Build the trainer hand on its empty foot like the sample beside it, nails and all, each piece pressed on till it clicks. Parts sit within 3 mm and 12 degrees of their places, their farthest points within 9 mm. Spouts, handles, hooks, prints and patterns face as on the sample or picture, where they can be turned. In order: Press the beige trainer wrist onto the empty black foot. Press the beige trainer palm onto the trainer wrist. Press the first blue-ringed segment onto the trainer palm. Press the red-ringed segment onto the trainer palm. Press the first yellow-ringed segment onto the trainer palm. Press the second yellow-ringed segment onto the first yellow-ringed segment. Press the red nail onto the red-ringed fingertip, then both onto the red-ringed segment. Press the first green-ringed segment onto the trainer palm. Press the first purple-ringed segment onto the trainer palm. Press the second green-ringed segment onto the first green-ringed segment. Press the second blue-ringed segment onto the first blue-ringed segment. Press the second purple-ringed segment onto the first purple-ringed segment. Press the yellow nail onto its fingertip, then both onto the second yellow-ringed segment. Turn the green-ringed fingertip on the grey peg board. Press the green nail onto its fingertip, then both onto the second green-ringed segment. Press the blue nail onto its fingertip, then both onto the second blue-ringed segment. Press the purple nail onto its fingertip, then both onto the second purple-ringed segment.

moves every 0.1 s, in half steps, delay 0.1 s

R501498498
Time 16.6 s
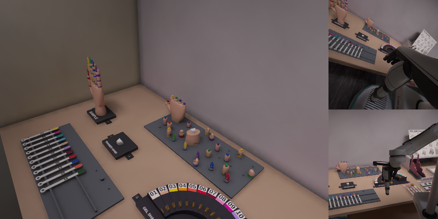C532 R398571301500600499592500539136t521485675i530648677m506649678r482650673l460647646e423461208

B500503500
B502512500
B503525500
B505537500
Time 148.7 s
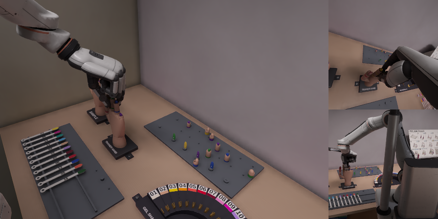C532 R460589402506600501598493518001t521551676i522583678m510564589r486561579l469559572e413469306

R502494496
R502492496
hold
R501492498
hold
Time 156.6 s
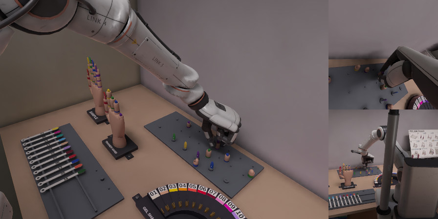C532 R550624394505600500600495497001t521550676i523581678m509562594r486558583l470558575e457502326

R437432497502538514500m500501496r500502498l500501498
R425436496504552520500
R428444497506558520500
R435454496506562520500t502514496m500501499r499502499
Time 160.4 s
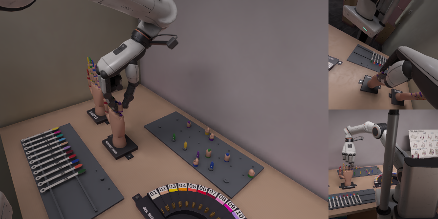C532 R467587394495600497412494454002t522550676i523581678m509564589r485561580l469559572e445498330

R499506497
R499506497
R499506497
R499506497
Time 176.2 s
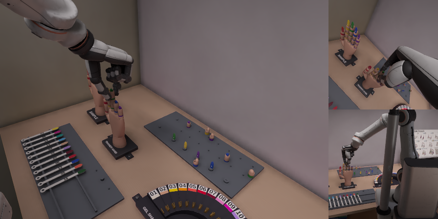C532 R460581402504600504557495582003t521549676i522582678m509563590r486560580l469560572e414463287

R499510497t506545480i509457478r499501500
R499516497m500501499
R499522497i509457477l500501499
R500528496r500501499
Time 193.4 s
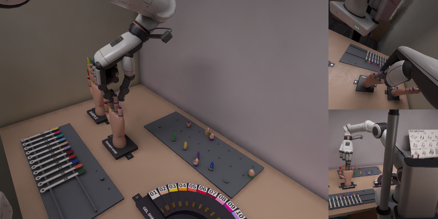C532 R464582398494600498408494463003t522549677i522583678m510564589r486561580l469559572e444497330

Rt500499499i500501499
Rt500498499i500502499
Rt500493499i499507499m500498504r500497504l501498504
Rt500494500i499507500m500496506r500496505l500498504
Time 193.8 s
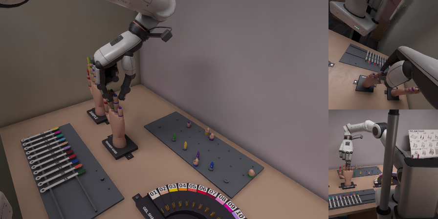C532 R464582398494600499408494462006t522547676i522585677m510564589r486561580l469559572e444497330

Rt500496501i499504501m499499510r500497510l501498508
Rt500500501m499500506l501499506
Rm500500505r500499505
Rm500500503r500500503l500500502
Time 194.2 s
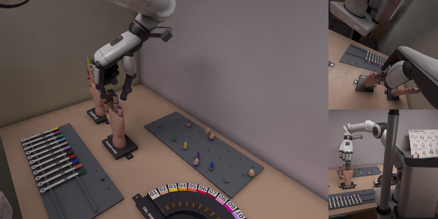C532 R464582398494600499408494462013t521542677i522592678m509561599r486557590l469556581e444497330

Rm500500503r500500503l500500502
Rm500500503r500500503l500500503
Rm500500503r500500502
R499488497t500503499i500496499m499501504l501499501
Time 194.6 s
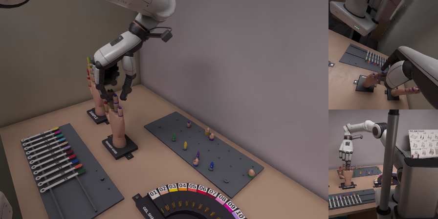C532 R464582398494600498408494462012t521543677i522591678m509560602r486557593l469556584e444497330

R499468497t501511497i502488497m499501500r500501498l501500498
R502456496500498500500t500505500i501495500m500501502r500500501l501499500
R506460492500496500500t500501501i500498501m500501501r500500501l500500501
R520474481501492498500t499496501i499503501r500500501
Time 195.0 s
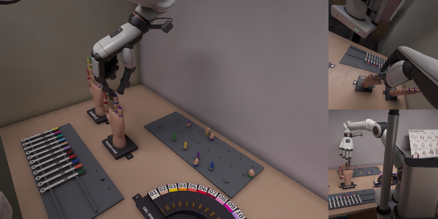C532 R464575398494600499408494461002t522549676i523584677m509561605r486557593l470555583e444496329

R541488469502484496500t501512497i502487496m500500498r500500498l500500499
R561504460503470493500t500501500i500499500m500500501r499500500l501500500
R576516456505456489500i499502501m500500501r500500501
R579520460507446486500r500500501l500500501
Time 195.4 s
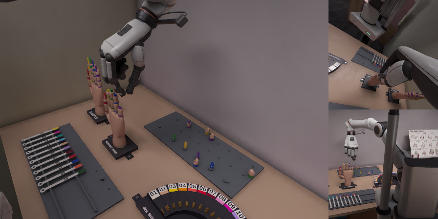C532 R475574392498600501416499446000t522553675i523580677m509562605r486557593l470555584e445495328

R573522468509440486500
R562520476510438487500
R554520483510436487500i500501500
R550518488511436490500
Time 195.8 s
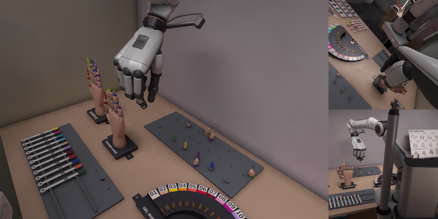C532 R491579386504599511449511415003t521549676i522584678m509562606r486557594l469555585e445493326

R545518493511436494500
R544518496511436496500
R541518502509436495500
R540518505508436497500
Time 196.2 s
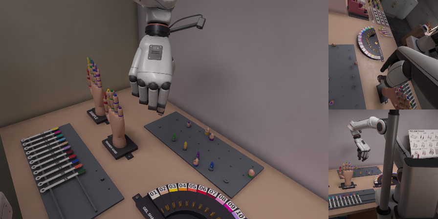C532 R501583386498598520495520402003t521549676i522584678m509562606r486557594l469555585e443488322

R538518509507436499500
R537518511505436498500
R535518514504436497500
R534518518502436496500
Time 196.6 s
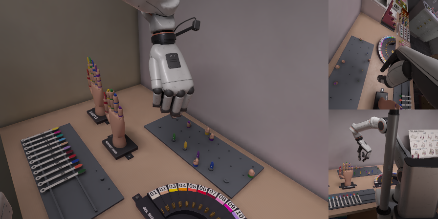C532 R509588389487597521541525412003t521549676i522584678m509562606r486557594l469555585e442486320

R530518521502436496500
R527518523500436496500
R525518527499436493500
R523520531498436490500
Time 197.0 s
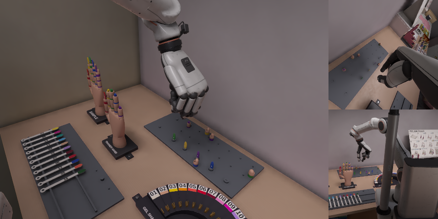C532 R515592393480597512578523442003t521549676i522584678m509562606r486557594l469555585e443486320

R522520533498436490500
R521522534499436488500
R521524536501436485500
R516524541503438484500
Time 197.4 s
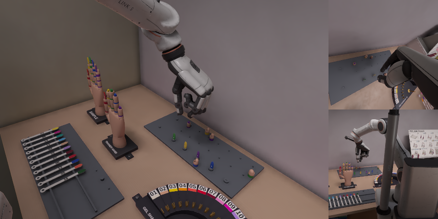C532 R521597400483599500598517486003t521549676i522584678m509562606r486557594l469555585e444487321

R516526547505438485500
R517530554506438483500
R517536563508438482500
R513544570511442485500
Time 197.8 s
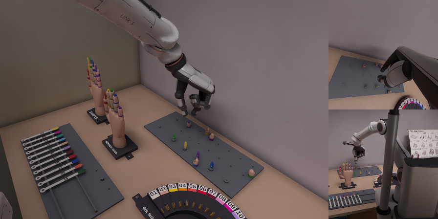C532 R525604411495600496594506533003t521549676i522584678m509562606r486557594l469555585e445489322

R512548574512452488500
R509546562511466492500
R504542544508478493500
R502528523507488494500
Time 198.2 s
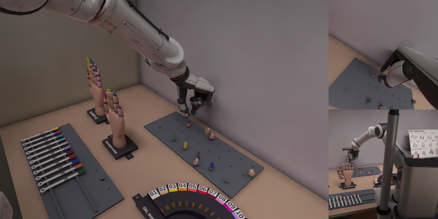C532 R528615426503600501579497561003t521549676i522584678m509562606r486557594l469555585e450498328

R500512509505494498500
hold
hold
hold
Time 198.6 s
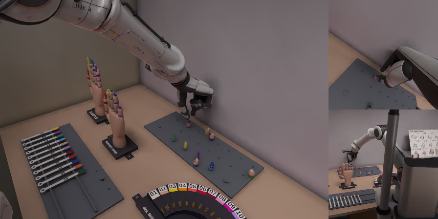C532 R529617428505600503576495565003t521549676i522584678m509562606r486557594l469555585e451501329

hold
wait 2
R496504498
R496510498t500497500i499504500
R498518499502500501500t500496500
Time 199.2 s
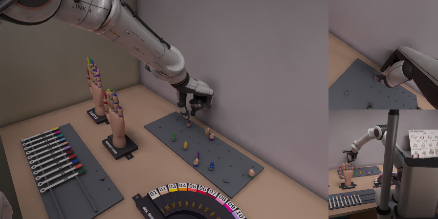C532 R528618428504600503576495564003t521549676i522584678m509562606r486557594l469555585e451501329

R499522497
R499526497
R499524497
R498520499
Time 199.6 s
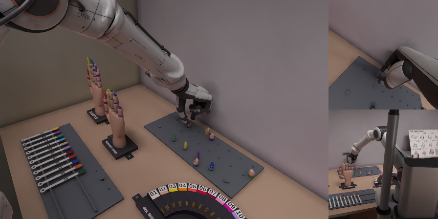C532 R528624428504600504576495564009t521545676i522587678m509562606r486557594l469555585e452504330

R499520497
R499516497
R499510497t500503500i500498500
R499504497t500505500i500496500
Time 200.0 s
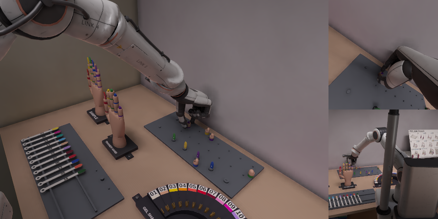C532 R528628428504600504576495564009t521545676i522587678m509562606r486557594l469555585e453506332

R499502497t500505500
Rt500504500i501496500
Rt500499500i500501500
Rt501505498i501495498m500500498r500500499l501500499
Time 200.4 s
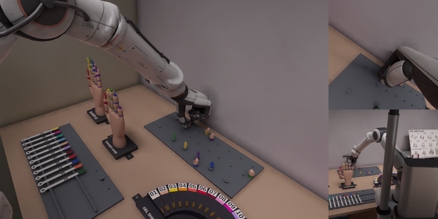C532 R528629428504600504576494564003t521549677i522584678m509562606r486557594l469555585e453507332

Rt501510497i501490497m500499495r500500496l501501496
Rt501514496i502486496
Rm500500495r500500496l501501496
Rt501514496m500500495r500500496l501501496
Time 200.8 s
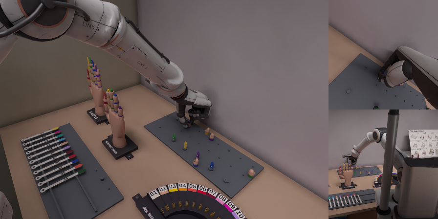C532 R528629428504600504576494564000t521550676i523582678m509561602r486557590l470556581e453507332

Rt502514496r500500496
Rm500500496r500501496l500501497
Rm500500496r500501496l500501497
hold
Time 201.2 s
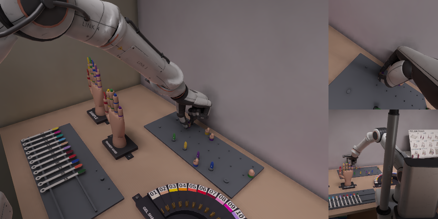C532 R528629428504600504576494564000t521551676i523582678m509562596r486557585l470558577e453507332

Rm500500496r500501496l500501497
hold
Rm500501496r499501497l500501498
hold
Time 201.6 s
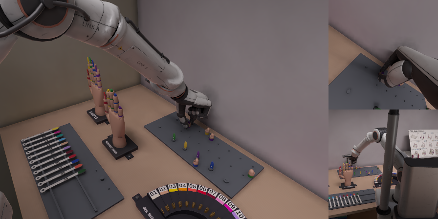C532 R528629428504600504576494564000t521551676i523582678m509562592r486558581l469559574e453507332

Rm500501497r499502499
hold
hold
Rt503514496r500502499l500500499
hold
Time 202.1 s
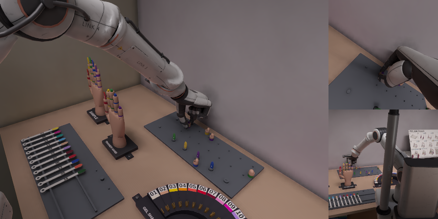C532 R528629428504600504576494564001t521551676i523582678m509564589r485560580l469559573e453507332

hold
R498480499
R498462495500502500500
R493444481497506501500
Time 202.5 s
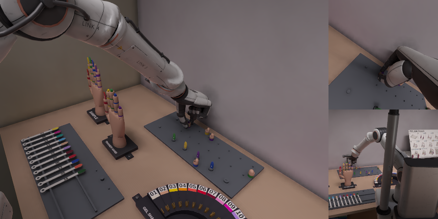C532 R528628428504600504576494564001t521551676i523582678m509564589r486561579l469559572e453506332

R485438466496512503500
R473428450496520505500
R462426436494530508500
R456428433492544512500
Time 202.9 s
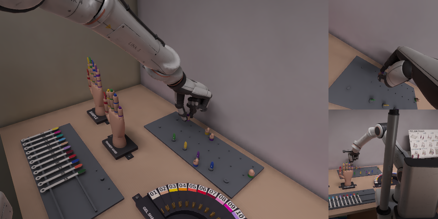C532 R525615422503600502582497557001t521551676i523582678m509564589r486561579l469559572e448495326

R455436437493554514500
R458448449492558516500
R462458458492560516500
R465466466494560517500
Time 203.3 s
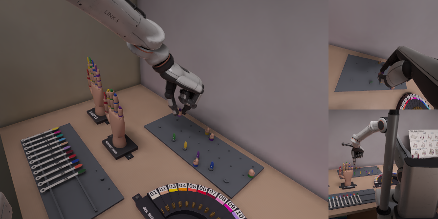C532 R515601409494600500597506522001t521551676i523582678m509564589r486561579l469559572e440484320

R470468470497562516500
R472472474499562515500
R471476477500562513500
R473478478501562512500
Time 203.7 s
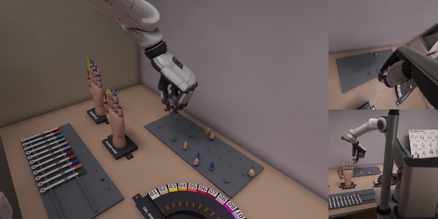C532 R508594403484598505596517476001t521551676i523582678m509564589r486561579l469559572e438484320

R473480478502560510500
R472480480501562507500
R473480483501562507500
R473482483500562504500
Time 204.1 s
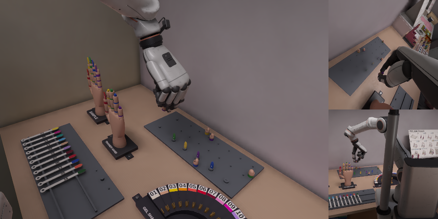C532 R502590399483597516574524436001t521551676i523582678m509564589r486561579l469559572e437484321

R472482485498562504500
R471482486497562501500
R470484488496562500500t504513496
R469484490495564502500
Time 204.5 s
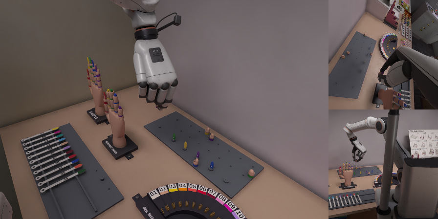C532 R497586397491597523536524410001t521551676i523582678m509564589r486561579l469559572e437486323

R471484491493562501500
R471484491492562503500
R470482493491562505500
R469484495489562506500
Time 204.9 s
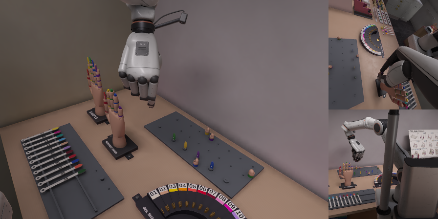C532 R491582395502598520490520402001t523550676i523582678m509564589r486561579l469559572e439490327

R469484495488560507500
R467482495488562507500
R464482496487562509500
R460482497488560512500
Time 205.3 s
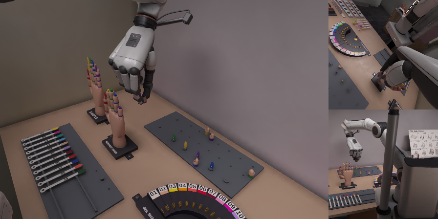C532 R485578394506599509446511416001t523550676i523582678m509564589r486561579l469559572e443496330

R455480497491558514500t501514496
R450478499493554514500
R447482500494546513500
R455494501496532509500
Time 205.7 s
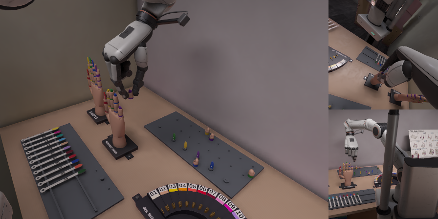C532 R474574393499600499415499447001t523551676i523582678m509564589r486561579l469559572e445497329

R466506502499520506500
R482522500500510504500
R495530497
R499520497
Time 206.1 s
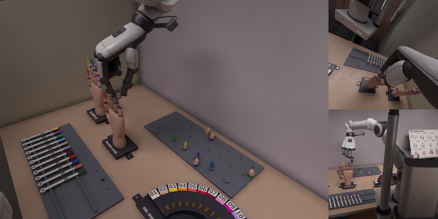C532 R467576394495600497408494462001t523551676i523582678m509564589r486561579l469559572e445494328

R499506497
hold
Rt500513496
hold
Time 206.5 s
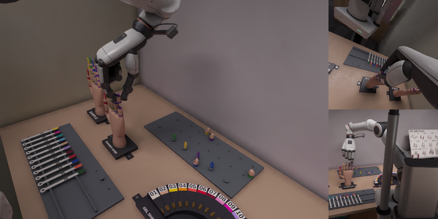C532 R467579394494600497408493462001t523551676i523582678m509564589r486561579l469559572e445495328

hold
hold
R499502497502498501500
R500506496503494499500
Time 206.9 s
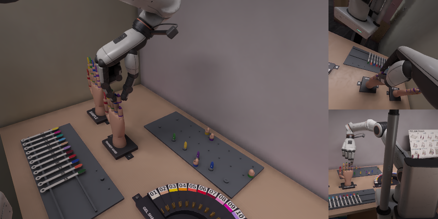C532 R467579394494600497408493462001t522551676i523582678m509564589r486561579l469559572e445495328

R500510496501494498500
R499510497501494498500
R499510497
R499506497
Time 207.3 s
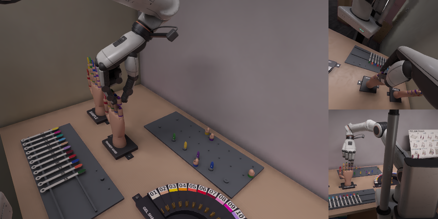C532 R467581394495600498409494458001t522551676i523582678m509564589r486561579l469559572e445495329

R499506497
R499506497
R499506497
R500508496
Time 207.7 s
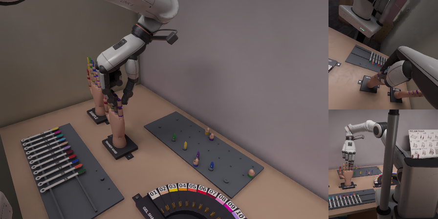C532 R467583394495600498410494458001t521551676i523582678m509564589r486561579l469559572e445496329

R500508496
hold
hold
R499500497500488500500
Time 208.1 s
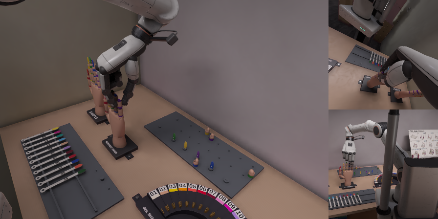C532 R467584394495600498409495458001t521551676i523582678m509564589r486561579l469559572e445496329

R501498498500478500500
R498498499500484500500
R495498497500496500500
R496500498500510500500
